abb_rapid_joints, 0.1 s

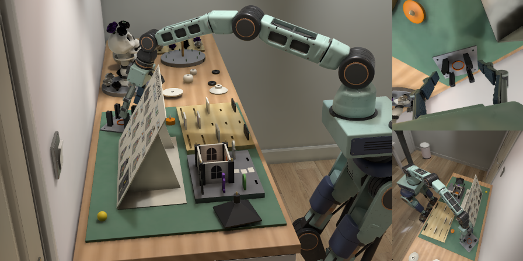R joints 21 64 -6 45 7 49 -3, 749 -314 80, 34 -15 -93, 40 92 0, 112. Torso joints 382. Base. Camera 637 1653 918, -6 -90 -43, -100 8 -4
MoveAbsJ [21.4,64.3,-5.9,44.8,6.5,49.4,-2.9], vmax, fine, tool0;
g_MoveTo 112.0;
Set_torso [381.9];
Set_base [0.0,0.0,0.0];

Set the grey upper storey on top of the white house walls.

MoveAbsJ [21.6,65.6,-5.5,44.8,6.6,48.2,-3.6], vmax, fine, tool0;
g_MoveTo 74.0;
Set_base [-0.1,0.1,0.0];
